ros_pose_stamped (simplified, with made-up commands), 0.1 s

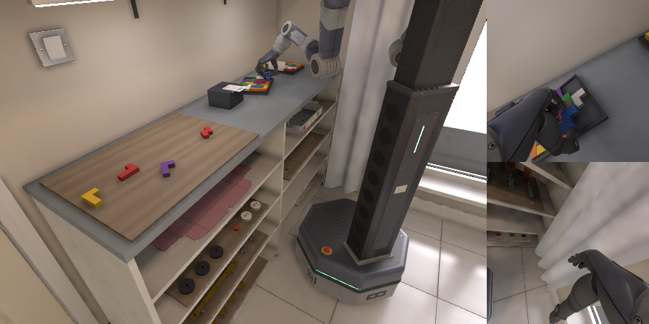R 220 -331 625, -1 0 -100, 100 1 -1, 96, tips 15 -12 123, 21 106 124, 4 106 125, -13 107 122, -28 104 102. L 510 299 913, -2 -1 -100, -46 -89 2, 21, tips 17 -22 107, 17 -71 108, 6 -45 62, -10 -43 56, -22 -41 51. Base. Camera -799 711 1327, 81 -17 -56, -23 -97 -4
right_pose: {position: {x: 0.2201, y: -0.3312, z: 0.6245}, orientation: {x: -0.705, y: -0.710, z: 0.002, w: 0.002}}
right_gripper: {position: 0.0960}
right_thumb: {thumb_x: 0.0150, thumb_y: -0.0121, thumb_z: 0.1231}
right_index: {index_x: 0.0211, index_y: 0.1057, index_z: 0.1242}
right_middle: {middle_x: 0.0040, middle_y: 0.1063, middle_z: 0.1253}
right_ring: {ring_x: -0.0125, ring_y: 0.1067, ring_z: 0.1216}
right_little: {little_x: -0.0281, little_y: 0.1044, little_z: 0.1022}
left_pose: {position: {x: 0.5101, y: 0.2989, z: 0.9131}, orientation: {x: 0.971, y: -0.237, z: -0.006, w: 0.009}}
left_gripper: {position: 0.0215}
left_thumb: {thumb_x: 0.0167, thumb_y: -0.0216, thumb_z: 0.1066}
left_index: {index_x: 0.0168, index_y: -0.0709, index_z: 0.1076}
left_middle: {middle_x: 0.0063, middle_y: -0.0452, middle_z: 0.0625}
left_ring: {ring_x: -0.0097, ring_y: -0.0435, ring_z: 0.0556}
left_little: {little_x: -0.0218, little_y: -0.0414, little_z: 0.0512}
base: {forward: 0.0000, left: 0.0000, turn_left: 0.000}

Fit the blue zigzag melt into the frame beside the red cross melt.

right_pose: {position: {x: 0.2200, y: -0.3310, z: 0.6246}, orientation: {x: -0.705, y: -0.710, z: 0.001, w: 0.002}}
right_thumb: {thumb_x: 0.0149, thumb_y: -0.0120, thumb_z: 0.1231}
left_pose: {position: {x: 0.5105, y: 0.2957, z: 0.9111}, orientation: {x: 0.974, y: -0.228, z: -0.006, w: 0.010}}
left_gripper: {position: 0.0063}
left_thumb: {thumb_x: 0.0171, thumb_y: -0.0290, thumb_z: 0.1043}
left_index: {index_x: 0.0179, index_y: -0.0628, index_z: 0.1051}
left_middle: {middle_x: 0.0064, middle_y: -0.0444, middle_z: 0.0630}
left_ring: {ring_x: -0.0098, ring_y: -0.0437, ring_z: 0.0554}
left_little: {little_x: -0.0212, little_y: -0.0406, little_z: 0.0520}
base: {forward: 0.0001, left: -0.0001, turn_left: 0.000}
